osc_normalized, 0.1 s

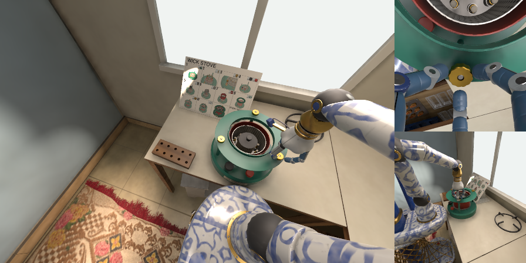R 350 -40 1018, -1 -1 -100, 59 -80 0, 33, tips 0 -24 147, 21 13 147, -21 12 147. Base. Camera 35 174 1514, 53 18 -83, 32 -95 -1

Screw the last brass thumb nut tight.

[0.006, 0.003, -0.002, -0.003, 0.006, 0.341, 0.52, 0.000, 0.000, 0.000, 0.000, 0.000, 0.000, 0.000, 0.000, 0.000, 0.000, 0.000, 0.000]
